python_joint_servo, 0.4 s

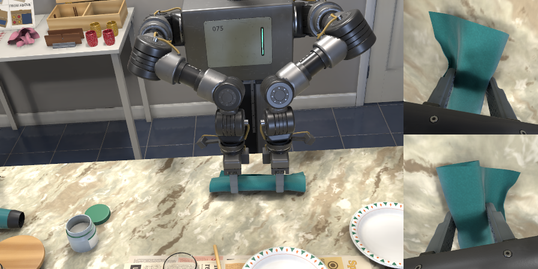R joints 106 0 -114 84 -67 16 85, 550 -30 28, 3 0 -100, -100 2 -3, 45. L joints 110 8 -122 92 -60 17 82, 554 97 28, 3 0 -100, 100 -2 3, 45. Torso joints 719. Base. Camera 1592 17 987, -80 -9 -60, -4 99 -10
right.servo_j([1.847, 0.004, -1.996, 1.464, -1.177, 0.286, 1.484])
right.gripper.move(0.045)
left.servo_j([1.924, 0.135, -2.136, 1.601, -1.043, 0.305, 1.433])
left.gripper.move(0.045)
torso.move(0.719)
base.move(0.000, 0.000, 0.000)

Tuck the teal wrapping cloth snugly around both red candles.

right.servo_j([1.953, 0.022, -1.992, 1.560, -1.158, 0.077, 1.558])
right.gripper.move(0.042)
left.servo_j([2.020, 0.162, -2.110, 1.698, -1.039, 0.076, 1.497])
left.gripper.move(0.042)
